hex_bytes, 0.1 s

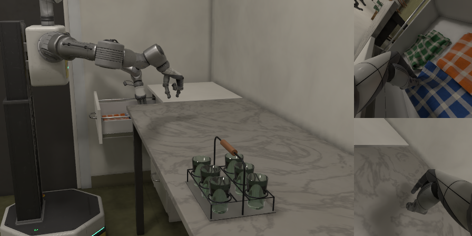R -20 395 1871, 0 100 0, 85 0 53, 17, tips 15 27 134, 16 74 136, 7 47 80, -11 43 71. L -239 629 2533, 13 98 13, -23 -10 97, 0, tips 17 -42 135, 19 -58 136, 7 -49 68, -11 -46 60. Base. Camera 1319, 0 26 96, 100 0 0

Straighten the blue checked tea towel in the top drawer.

800800800800800800D4C8008008008008008008008008008008008007F18237A77FC8007F1FE9800800800800800800800800800800800800800800800
